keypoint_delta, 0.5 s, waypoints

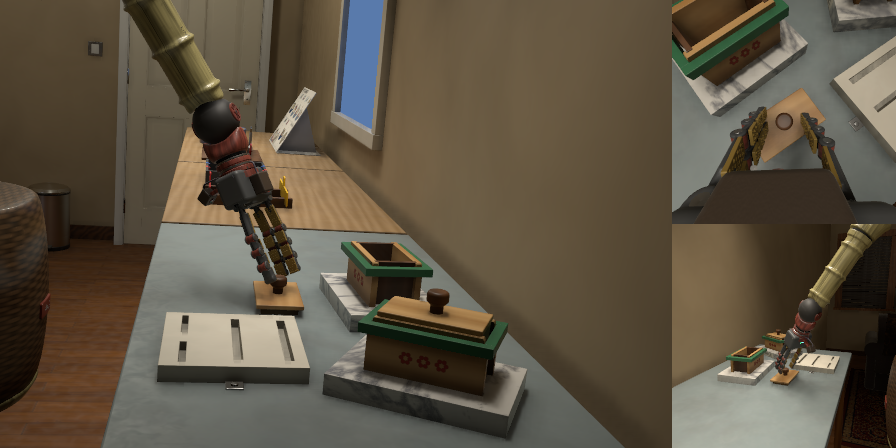R -72 375 1339, 46 86 -21, -41 -1 -91, 54. Camera 439, 2 21 98, 100 -8 0

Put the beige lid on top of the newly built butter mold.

R498512500497500488507501512
